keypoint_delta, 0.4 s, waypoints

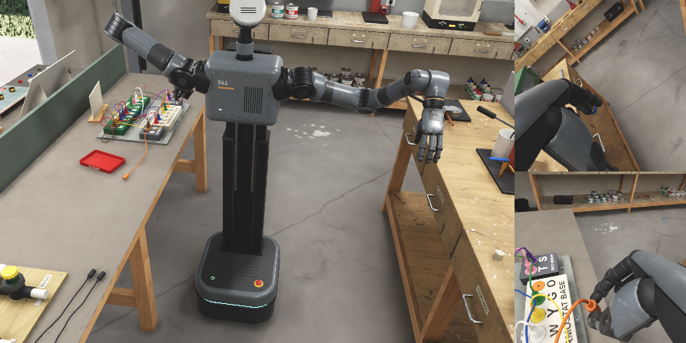R -349 882 1912, -43 86 26, 67 11 74, 2, tips 16 35 123, 25 60 125, 6 45 63, -14 43 56. L 575 698 1192, 0 100 0, 12 0 99, 96, tips 17 13 122, 29 -106 123, 6 -107 125, -18 -107 121. Base. Camera 1057, 3 56 83, 100 -5 0

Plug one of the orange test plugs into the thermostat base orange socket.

R494516582471483481458483480t501508498i499493498m500500500r500500500 L500500499 B500500500
